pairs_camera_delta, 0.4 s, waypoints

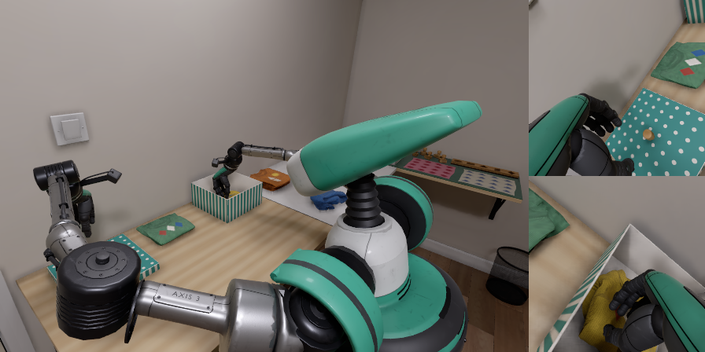R -173 82 1198, 12 95 27, -77 -8 63, 20, tips 15 30 124, 21 64 125, 4 64 125, -13 65 122, -28 67 109. L -470 134 751, -5 91 41, 45 38 -81, 46, tips 15 -16 124, 21 -78 125, 4 -78 125, -12 -78 122, -28 -80 109. Base. Camera 648, 5 -91 -41

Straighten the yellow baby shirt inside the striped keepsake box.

R: position x=+1 y=+31 z=+6 rotation rx=-1.5 ry=+0.5 rz=-1.4 grip=+1 thumb thumb_x=+0 thumb_y=+0 thumb_z=+0 index index_x=+0 index_y=+0 index_z=+0 middle middle_x=+0 middle_y=+1 middle_z=+0 | L: position x=+0 y=+0 z=+0 thumb thumb_x=+0 thumb_y=+0 thumb_z=+0 index index_x=+0 index_y=+0 index_z=+0 middle middle_x=+0 middle_y=+0 middle_z=+0 ring ring_x=+0 ring_y=+1 ring_z=+0 little little_x=+0 little_y=+0 little_z=+0 | base forward=+0 left=+0 turn_left=+0.0
